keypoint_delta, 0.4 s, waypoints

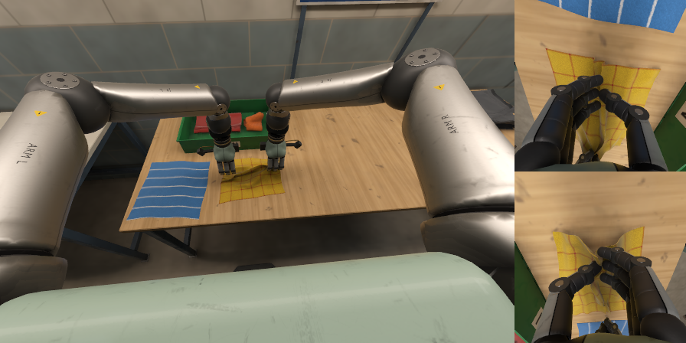R 69 583 435, 1 100 -7, 10 -7 -99, 0, tips 0 -7 142, 23 5 144, 0 10 146, -23 5 144. L -121 585 415, 0 100 -9, -13 9 99, 0, tips 0 6 144, 23 -5 146, 0 -9 147, -23 -4 146. Base. Head -5 55. Camera 657, 0 82 57, 100 0 0

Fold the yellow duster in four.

R501500498498500504498501504t500505498i500500500m500494498r500500501 L506504497499501508501501498t500505501i500495501m500499499r500493501 B499500500
